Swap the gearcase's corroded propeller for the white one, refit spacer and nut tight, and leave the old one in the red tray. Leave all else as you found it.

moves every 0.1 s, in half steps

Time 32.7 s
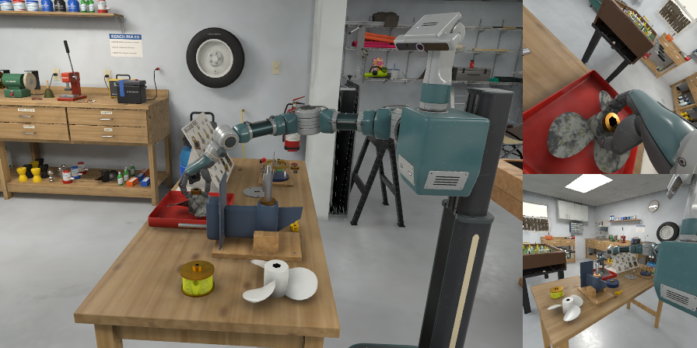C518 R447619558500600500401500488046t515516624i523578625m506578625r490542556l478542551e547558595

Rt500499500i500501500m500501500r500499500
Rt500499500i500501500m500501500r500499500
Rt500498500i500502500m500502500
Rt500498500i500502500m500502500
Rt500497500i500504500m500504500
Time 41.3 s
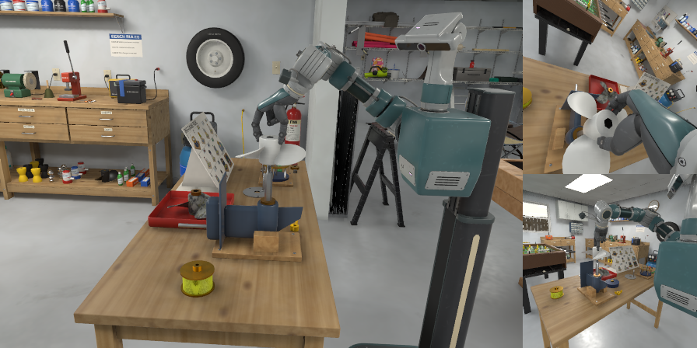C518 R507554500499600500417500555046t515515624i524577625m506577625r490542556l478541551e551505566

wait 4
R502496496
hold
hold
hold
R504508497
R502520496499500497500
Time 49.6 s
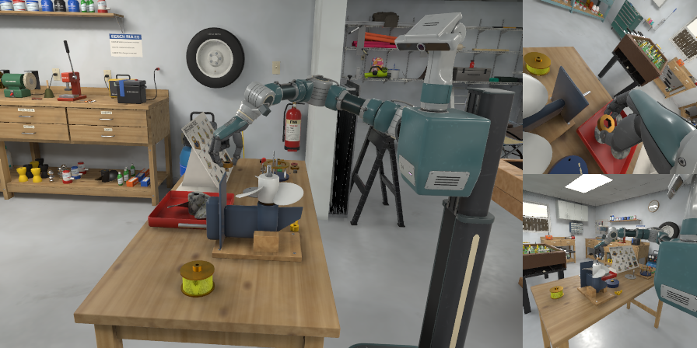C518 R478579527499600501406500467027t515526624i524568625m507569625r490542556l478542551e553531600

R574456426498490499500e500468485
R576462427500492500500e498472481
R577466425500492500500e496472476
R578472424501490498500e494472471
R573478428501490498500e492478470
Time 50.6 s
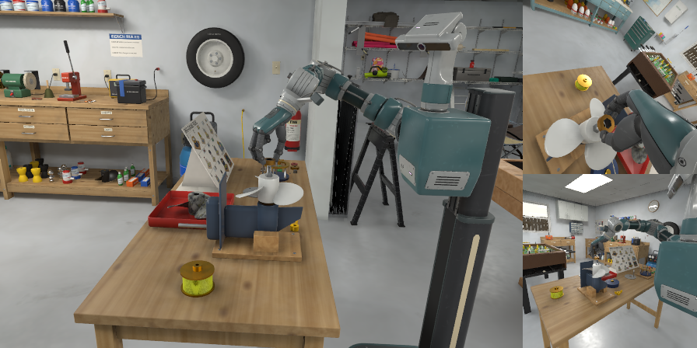C518 R507568499500600501410500456027t515526624i524568625m507569625r490542556l478542551e552519590

hold
R505506498498502499500
R506512501498504499500t504526491i498487497m499487495r500501500
R506520501
R503522499
R502526496
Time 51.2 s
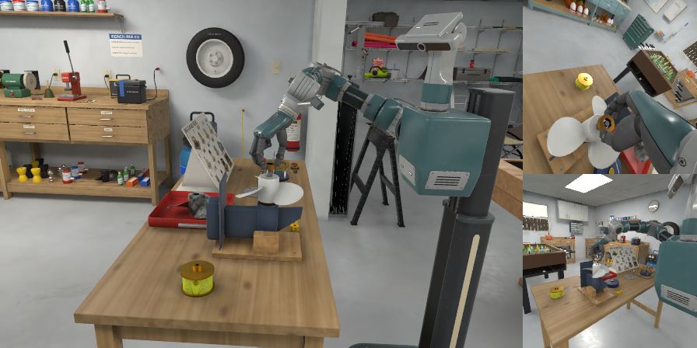C518 R507572500500600500410500457027t516526624i524569625m506569625r490543556l478542551e551521591

R504524497
R504524497
R503520499
R503514499
hold
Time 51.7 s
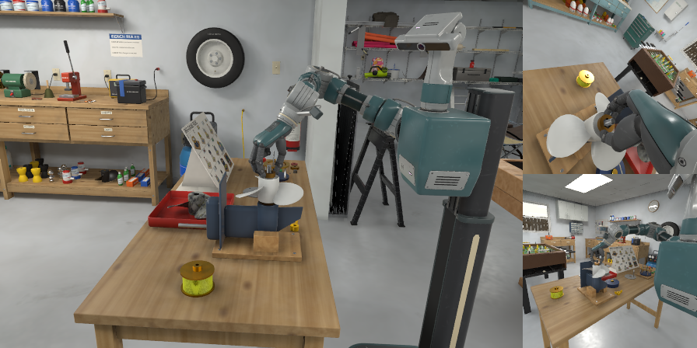C518 R507577500500600500409500457027t515527624i524569625m506569625r490543556l478542551e550523591

R504502495
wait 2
Rt502513497i499493498m500493498
Rt501500500i500499500m500499500
Rt500499500i500501500m500501500
Rt500499500i500502500m500502500
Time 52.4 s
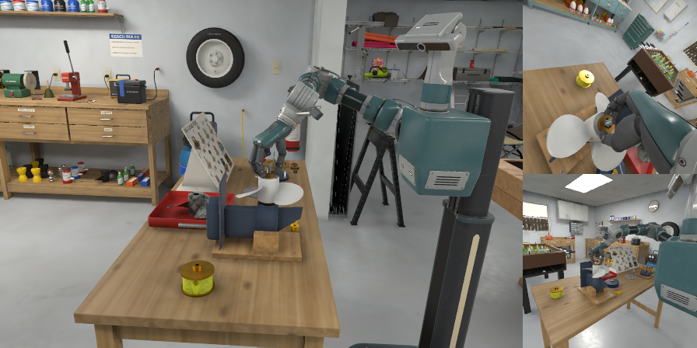C518 R507578500500600500409500457030t515524624i523569625m506570625r490543556l478542551e550524591

Rt500499500i500503500m500502500
Rt500498500i500503500m500502500
Rt501497500i500504500m500503500
Ri500504500m500503500
Rt500499500m500503500
Ri500503501
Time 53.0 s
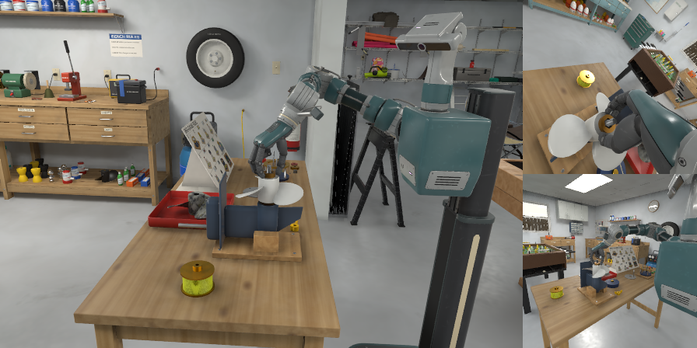C518 R507578500500600500410500457037t515521624i523573625m506574625r490543556l478542551e550524591

R501492498t500494500i501508500m500507500r500499502l500499503
R501474498t500494500i501509500m500508500r500498506
R503456499i501505500m500503500l501498506e511476501
R504448502i500499500r500499503l500499504
R506452516500502500500r500500502l500500503
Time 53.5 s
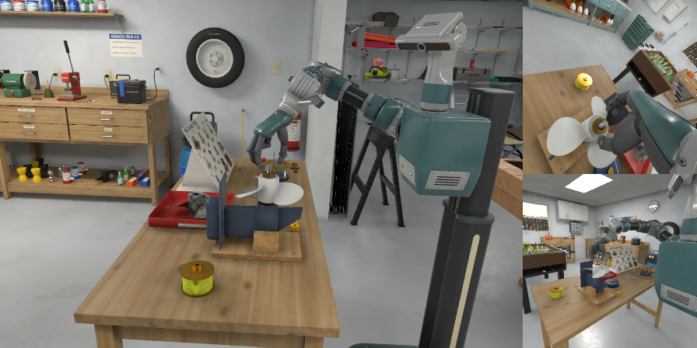C518 R508569500500600500409500457049t515516624i524580625m506579625r490541562l478540556e552520591

R507460541500504500500r500500502l500500502
R513474568500512500500
R519490586502520501500r500500502e546500563
R523510592502528501500t500505500i500495500m500496500r500500503l501499502e547506564
R527530590501530498500e546516563
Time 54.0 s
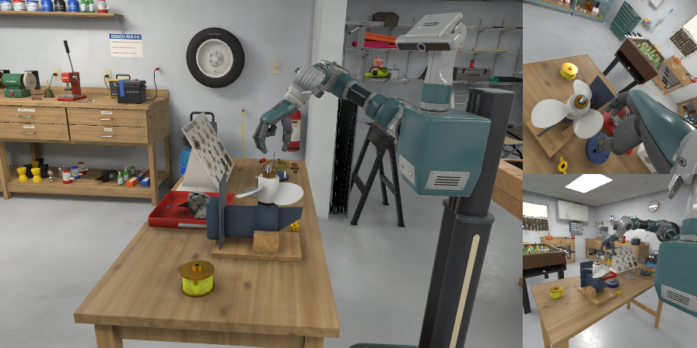C518 R511565518500600500404500470047t515516624i524578625m506578625r490540565l478539558e562519605

R528552577501530498500i500495500m500496500e538526555
R530570563502528501500t500503500i500499500m500499500e530530545
R534582546502528501500t501510498i499495499m500495499r500500498l500501498e515532529
R534590531501530498500t500501500i500499500m500500501r500499500l500501500e500534515
R532596517501530498500t500507499i500495500m500496500r500500498l500500499e484536501
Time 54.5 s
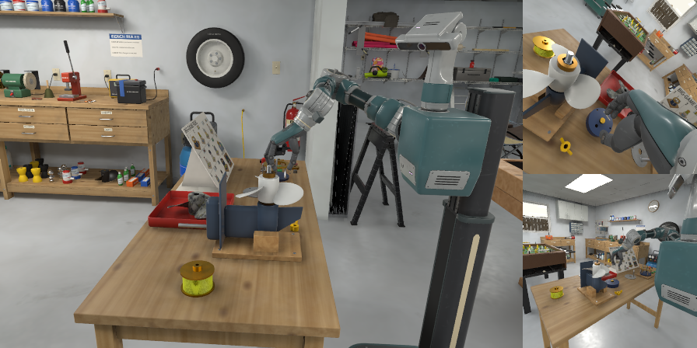C518 R520587535500600499400500500032t516525623i523572625m506573625r490540565l479540559e568527615

R532598506502530501500t499495501i500502501m500501501r500500501l500500501e472536489
R533598496502530501500e459536474
R532598488500530500500i500503500
R529596480500528500500
R528594478500528500500
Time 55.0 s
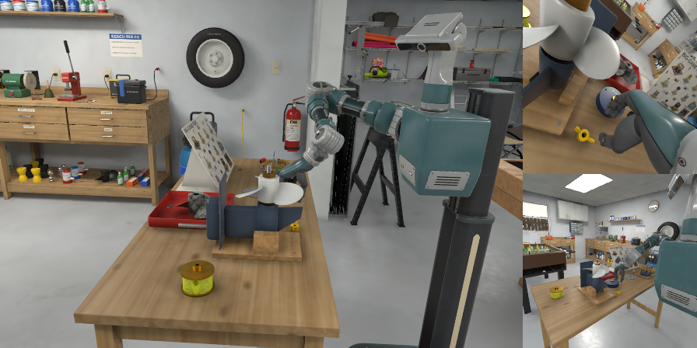C518 R527610534500600499403500524037t515521624i524573625m506573625r490540566l479539560e556538607

R525580479500524500500e454552448
R520558481500516500500
R512534488500510500500
R505516494
hold
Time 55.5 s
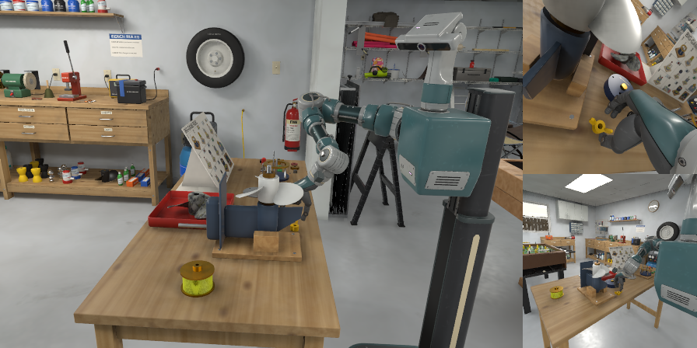C518 R530624530500600499407500537037t515521624i524573625m506573625r490540566l479539560e549547598

hold
hold
R501510498503500499500
R500522500503502499500
R500534500502502501500
R500536500t500503500i500498500m500497500
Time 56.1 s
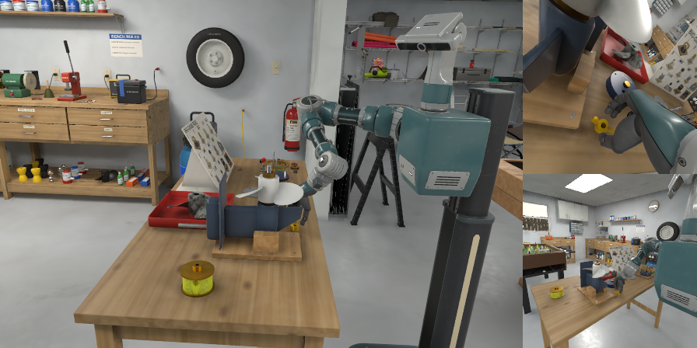C518 R530630530500600501407500538037t515521624i524573625m506573625r490540566l479539560e548550597

R503532499t500508500i500492500m500491500
R504522497t500512500i500488500m500488500e496508494
R502512496t500505500i500494500m500495500
Rt501507498i500497499m500497498r500500499l500500499
R503502499t503517495i499494498m500494497r500500497l500500497
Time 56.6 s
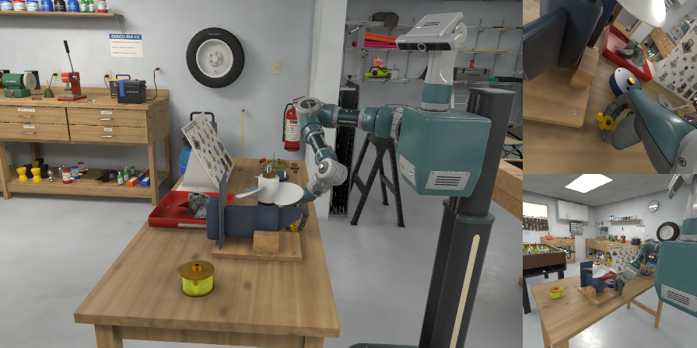C518 R530633530500600500407500537021t514529624i524565625m506564625r490540566l478539559e547553596

Rt504526490i498489496m500489495l501500497
Rt503522493m500490496r500500497
Rt502522492i498488496m499490496r500500497l501501498
R503498499t502523492i498487496l500500498
R503484499t501516494i499491497m499493497r500500497l500500498
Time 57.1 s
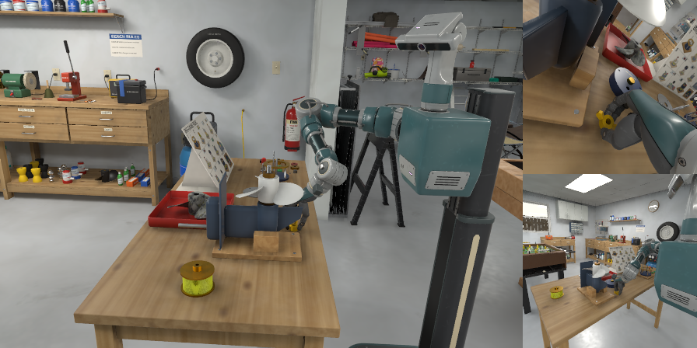C518 R530633530500600500407500537018t515531624i524565625m506563624r490540561l479540555e547553596

R502462501t501515495m500494497r500500497l500500498
R503432504l500501498
R503408508r500501497l500501498e520440523
R503396508m500494498l500501498e525432523
R502394505e527434522
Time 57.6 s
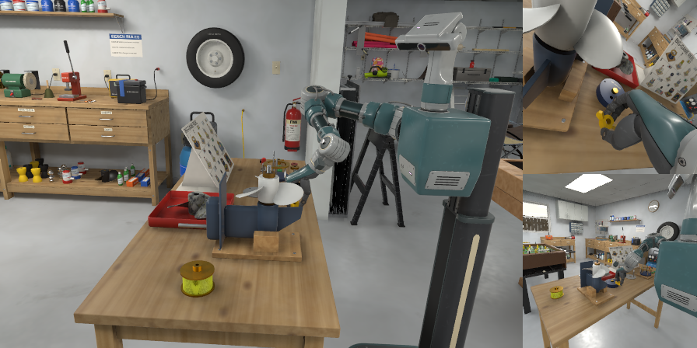C518 R531612532500600500407500538019t515531623i524566625m506564624r491541557l478541552e551541601

R499394502501496498500t501517495m500493498r499501499l500501499e531438523
R496392498500490500500t501515495l500501499e536440523
R494394493500480500500r499501499e539446525
R491396487500470500500r500502499e540454523
R484398477500466500500e533462515
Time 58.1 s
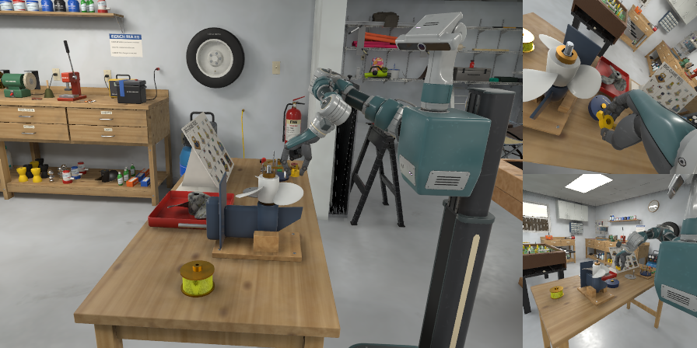C518 R529587531500600500403500525019t515531623i524565625m506563625r490542556l478542551e560526607

R476400467500468500500e521464503
R467412452500468500500e504470486
R460426439500466500500e489476473
R452448427500466500500t501517495m500493497
R448468418500468500500
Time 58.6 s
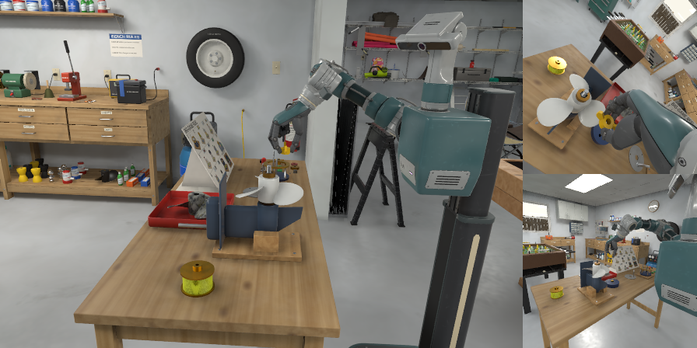C518 R518565516501600501400501492018t515531623i524565625m506563625r490543556l478542551e559518601

R446492413500468500500t502519493i498489497m500492496
R448508416499470502500t502522492i498488497m499490496
R460518435499476502500t502523491i498487496e469516457
R474516457499484502500t502525491i498485496m499488496
R490510478t502524491i498485495
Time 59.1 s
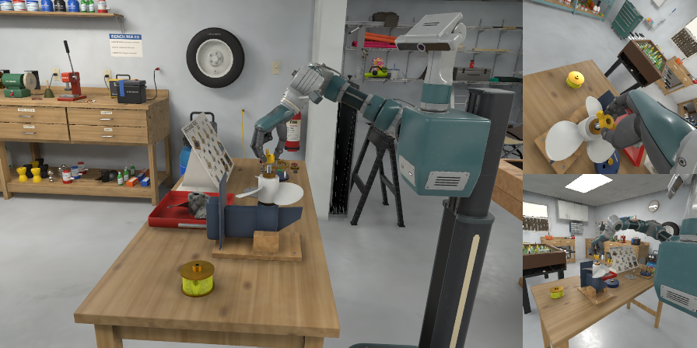C518 R507567500500600501404501471018t515532623i524565625m505563625r490543556l478542551e550521588

R498504490t502521493i498487496m500490496
Rt501517495i498489497m501492497
hold
Rm500493497
Ri499490497
R503502499
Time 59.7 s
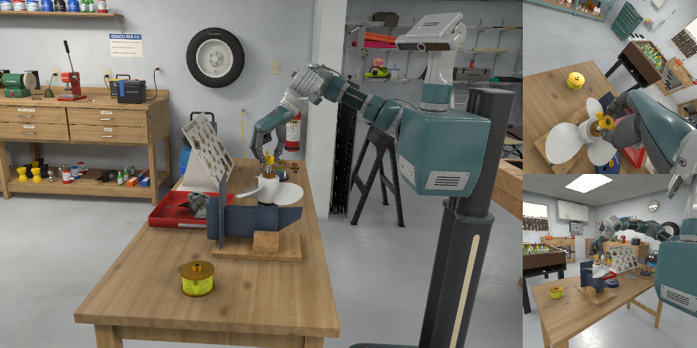C518 R507567499500600501404500471018t514530624i524565625m506563625r490543556l478542551e549521587

R505508503498500499500
R506512507
R505516504
R503518499
R504518497
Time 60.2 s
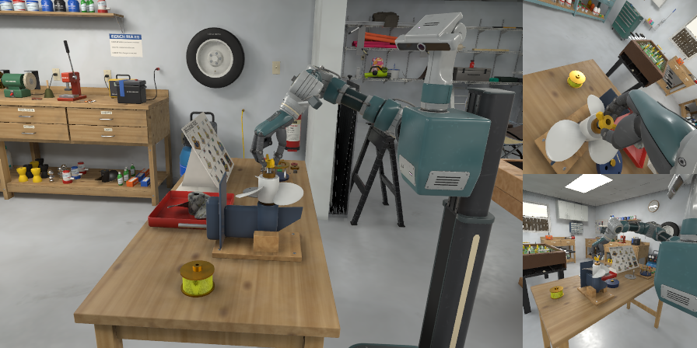C518 R507571501500600500404500471018t514531624i524565625m506563625r490543556l478542551e549523589

R504516497
R503510499
hold
Rt503520493i498488496m500491497
Rt504523492i498487496m500490496
Rt504525490i497485495m500489495
hold
Rt503519494i498489497m499491497
Rt501506498i500496499m500497499
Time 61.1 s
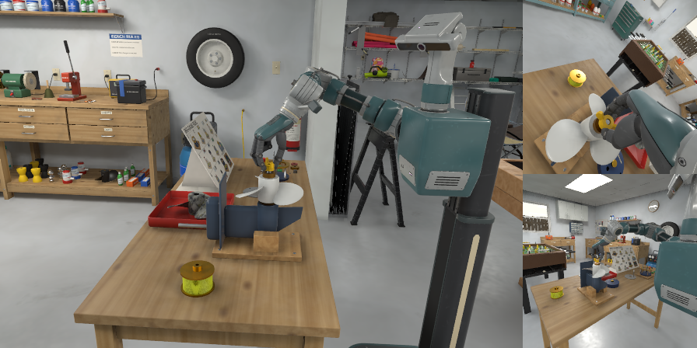C518 R507573501500600500404500471018t514531624i524565625m506563625r490543556l478542551e549524589

R501498494t500499500i501500500m500501500
R491492481t500499500i500501500m500501500
R484486464t500499500i500502500m500502500
R475486455500498500500t502501500i500503500m500503500
R467488456499496502500t505502499i500506500m500506500r500499501l500499501
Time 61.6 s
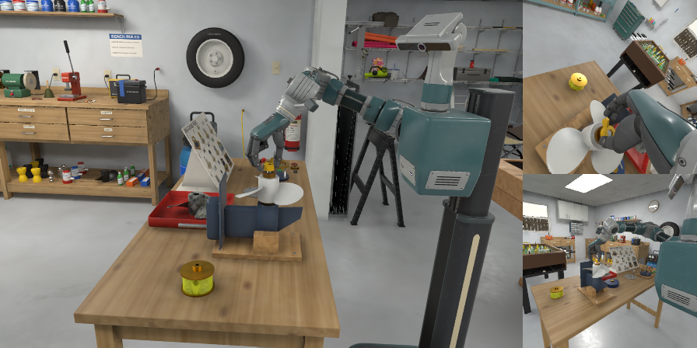C518 R504571495501600500405501470036t512516626i524568625m506566625r490543556l478542551e547524584

R460492468t506501498i500511500m500511500r500499502l500500503e489498471
R456496486499498502500t502494498i500515500m500515500r500498506l500499504
R464498505t500490500i499510500r500499504l501498506
R471498520500496500500r500498506
R481500531t498497501r500499505l500499502
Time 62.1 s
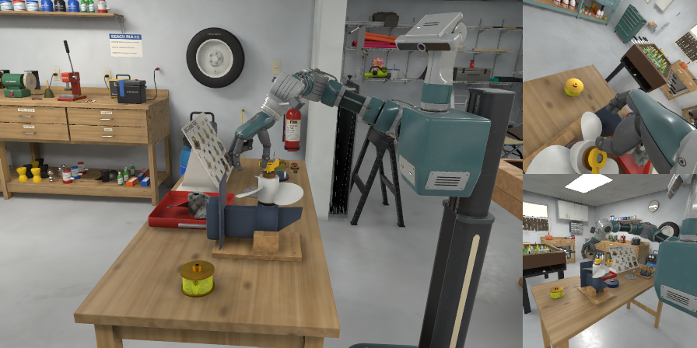C518 R494571494501600500406501467055t518512624i524582625m506582625r490540563l478540557e545525580

R493500539500498500500l500500502
R508500539499498502500t496499500
R523500535499496502500t494497500r500500501
R538500522500496500500
R546500506500496500500t495495499l501499501e511494518
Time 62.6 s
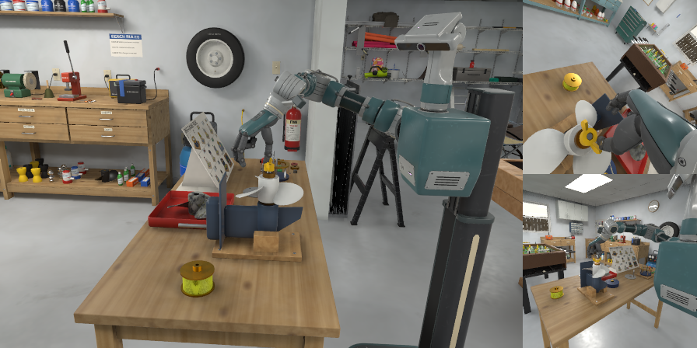C518 R498571502500600499406500465053t514514625i523582625m506582625r490540566l478540559e548527589

R544502485502496501500e504490502
R536502470t499494499e495494487
R521500459501496498500t501496500e490494473
R508500455t503496500
R491498458500498500500t505498501
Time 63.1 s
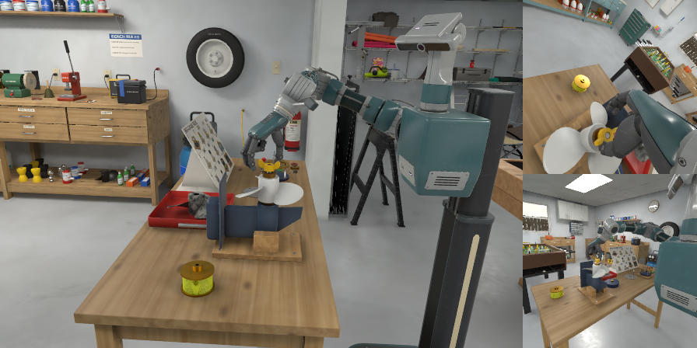C518 R503571495501600500407501462059t509507623i523582625m506582625r490540566l479539560e547524586

R477498465499498502500t506500501
R465500479499498502500t507503501
R459500494500498500500t506507501
R462500511500496500500t504509501
R469502528t501511500
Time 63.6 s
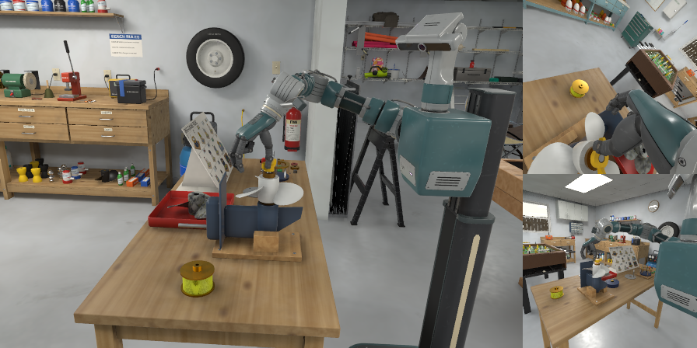C518 R495571492501600500409501459060t520507625i523582625m506582625r490540566l479539560e545526581

R486502540499498502500t498510500
R499500544t495507499
R517500539500496500500t494504500e517500539
R532502530t492500500
R542502515502496501500t493496500
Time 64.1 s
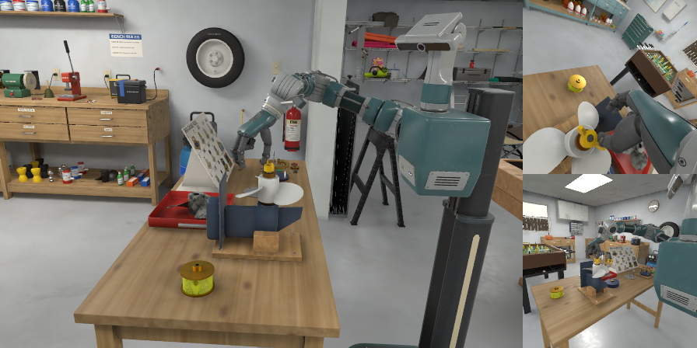C518 R496571501501600499409500458046t518520624i523582625m506582625r490540566l479539560e548527589

R546502497t494493500
R541502479t497490500
R531502466500496500500t500490500
R514502456t503491500
R499502455501496498500t505493501
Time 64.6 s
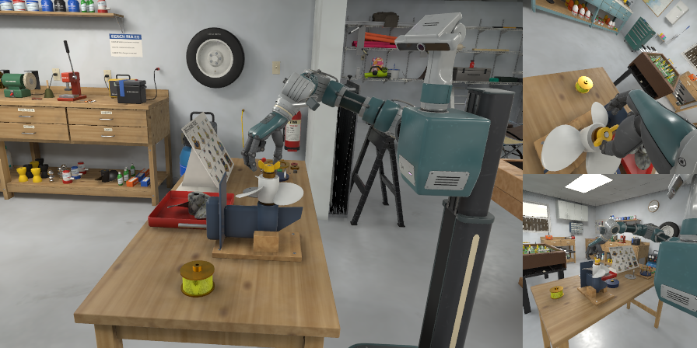C518 R504571496500600500410500455056t509510623i523582625m506582625r490540566l479539560e547526587

R483500461t507497501
R471500471500498500500t508501501
R464500488499498502500t507506501e493502486
R460500506499498502500t505508501
R468500522499498502500t502510500
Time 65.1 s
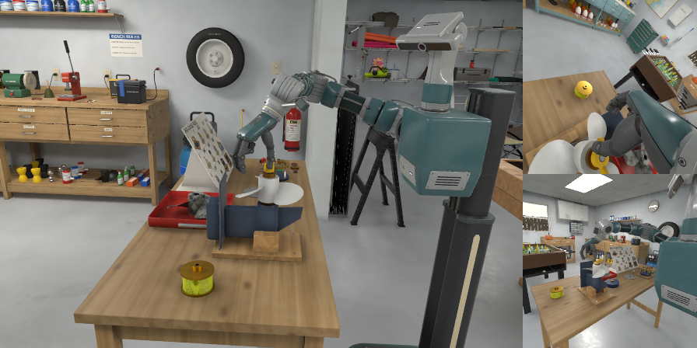C518 R497571491500600500412500453063t520503624i523582625m506582625r490540566l479539560e545527581

R477502536500498500500t497511500
R493502543500496500500t495509500
R509502542t493506500
R529502533t491501500
R541502521502496501500t491497500
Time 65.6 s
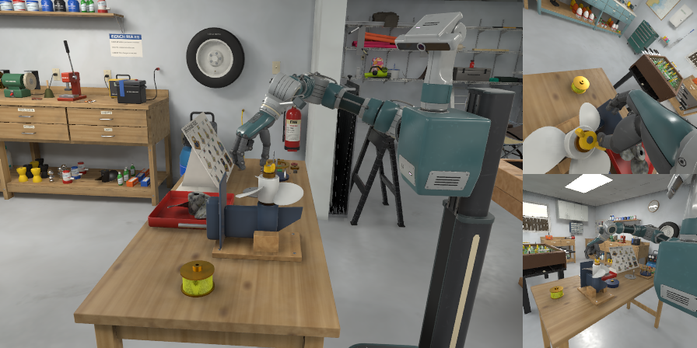C518 R497572500500600499413500451046t516520624i523582625m506582625r490540566l479539560e547529589

R545502503t493494500
R543502487500496500500t496491500
R534500470t499490500
R523500460500496500500t503491500e490490473
R505500456t505493500
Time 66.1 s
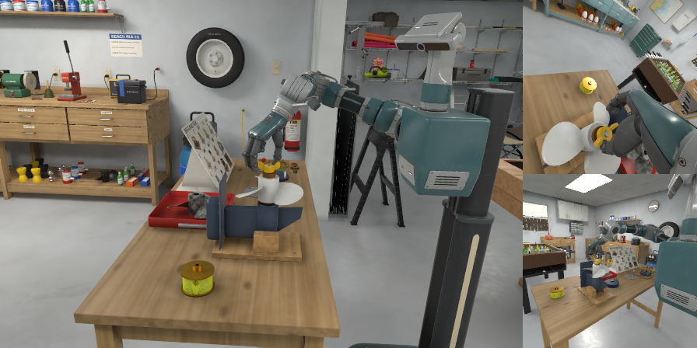C518 R504572495500600500415500448057t508510624i523582625m506582625r490540566l479539560e548527589

R489500457500498500500t507496500
R474500466500498500500t508500500
R464500479500498500500t508504501
R461500499500498500500t505506501
R464500516500498500500t502508500
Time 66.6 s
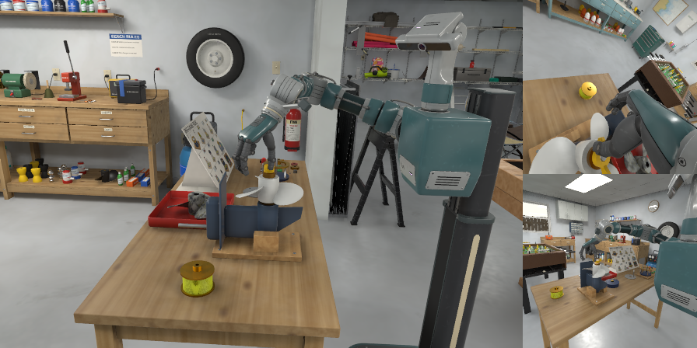C518 R497572490501600500416501446062t521505624i523582625m506582625r490540566l479539560e544529582

R472500531499496502500t499509500
R485500542t495508500
R505500542t494506500
R520502538500496500500t492502500e518498537
R535502525t492497500e518496533
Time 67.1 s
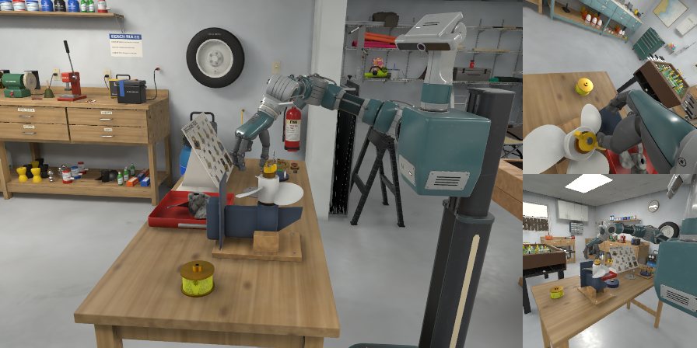C518 R496572498500600499417500444048t519519624i523582625m506582625r490540566l479539560e547530589

R543502511502496501500t492494500
R545502494t494491500
R541502477500496500500t498490501
R528502463t501490501
R513500458500498500500t504492501
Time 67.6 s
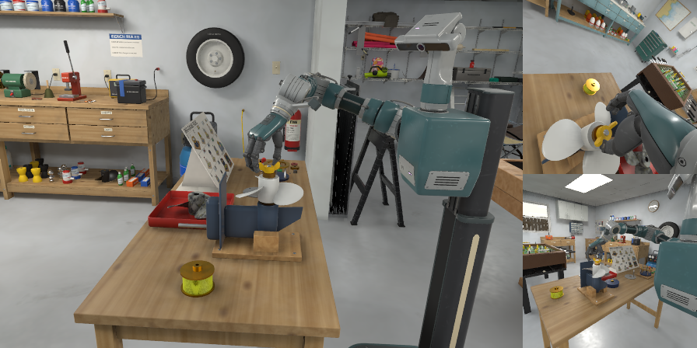C518 R505572495500600499419500442057t508510624i523582625m506582625r490540566l479539560e548529590

R501500461t506495500
R496500476t507497500i500498500m500498500
R507504519500500500500t506508500i500497500m500497500l500500499
R519510558t504518500i500493500m500494499r500500497l500500498e525508556
R518512552t503527498i499489499m500490498l501500497
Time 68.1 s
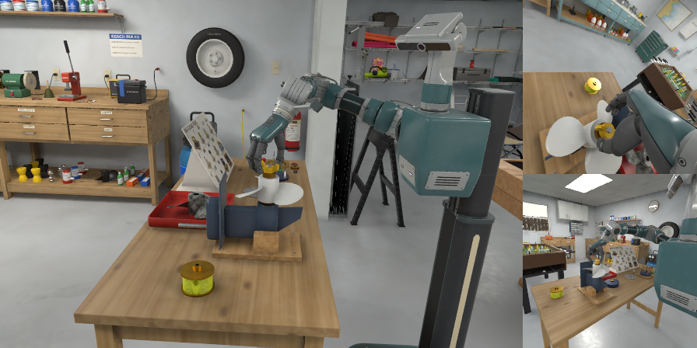C518 R506574499500600499419500441047t515516624i523577625m506577624r490540564l479539558e548530592

R509510519t502529495i499485498m499486497r500500497
R502508496t500498500i501498500m500499501r500500502l500500502
Rt499492502i501499501m500499502
Rt500501500i501500500m500502501r500500502l500500502
Rt501517496i499492498m500493498r500501498l500501498
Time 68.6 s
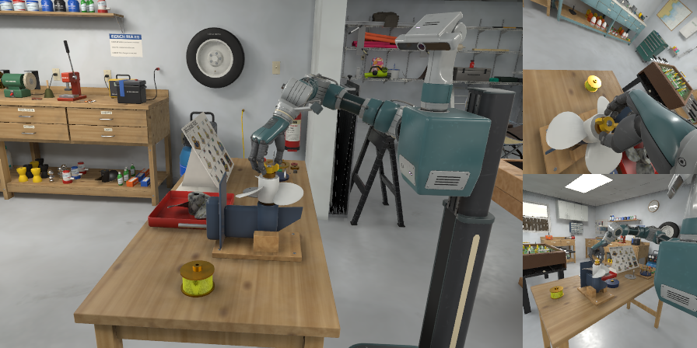C518 R507575500500600499419500441029t515525624i524569625m506571624r490540565l479539559e549530594

Rt502527492i499488497m500489496r500500497l501500497
Rt500499501i500502501m500501501r500500501l500500501
Rt501505499i500499500m500502501r500500501l500500501
Rt501515495i499493498m500496499r500501499l500501499
Rt502525491i498489497m500490497r500500497
